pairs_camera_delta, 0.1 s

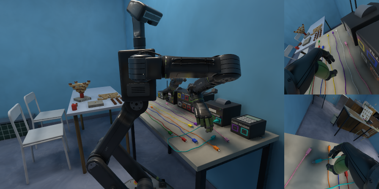R 342 177 788, 19 95 23, -6 24 -97, 25, tips 15 27 124, 24 67 125, 6 67 125, -10 40 66, -21 39 59. L 224 45 1240, 9 93 36, 56 25 -79, 27, tips 15 -26 124, 23 -68 125, 6 -68 125, -10 -40 66, -22 -39 59. Base. Camera 444, -5 -97 -24

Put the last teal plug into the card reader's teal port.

R: position x=+4 y=+4 z=+1 rotation rx=-0.3 ry=-3.9 rz=-0.9 grip=-1 thumb thumb_x=+0 thumb_y=+0 thumb_z=+0 index index_x=+0 index_y=+0 index_z=+0 middle middle_x=+0 middle_y=+0 middle_z=+0 ring ring_x=+0 ring_y=+0 ring_z=+0 little little_x=+0 little_y=+0 little_z=+0 | L: position x=+0 y=+0 z=+0 grip=-1 thumb thumb_x=+0 thumb_y=+0 thumb_z=+0 index index_x=+1 index_y=-1 index_z=+0 middle middle_x=+0 middle_y=+0 middle_z=+0 ring ring_x=+0 ring_y=+0 ring_z=+0 little little_x=+0 little_y=+0 little_z=+0 | base forward=+0 left=+0 turn_left=+0.0
